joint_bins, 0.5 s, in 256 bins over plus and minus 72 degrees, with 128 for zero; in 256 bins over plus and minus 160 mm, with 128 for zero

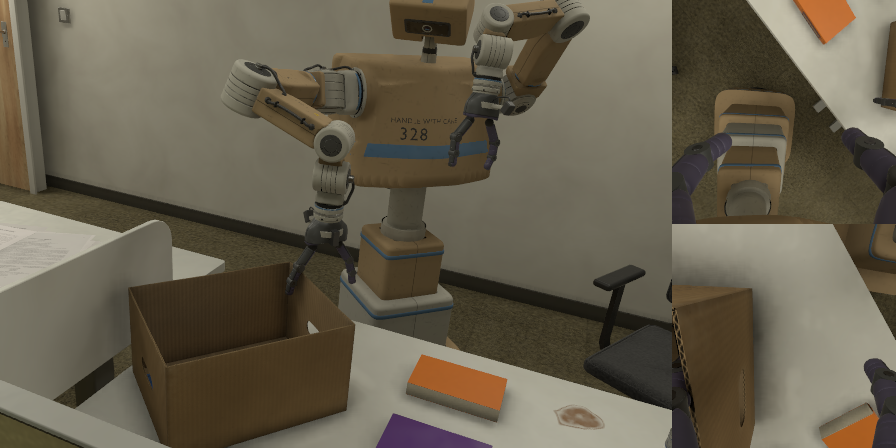R joints 109 56 -125 115 -68 0 49, 330 -379 150, 0 -1 -100, -12 99 -1, 126, tips 0 -75 146, 0 74 147. L joints 140 -7 -99 96 -62 38 -59, 307 -34 397, 12 -13 -98, 13 -98 14, 89, tips 0 55 147, 0 -51 147. Torso joints 494. Camera 1367 -827 734, -85 38 -37, 38 92 8

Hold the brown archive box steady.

124 112 133 146 127 127 161 255 128 129 128 128 128 128 117 131 130 137 133 109 147 189 128 128 128 128 128 128 127
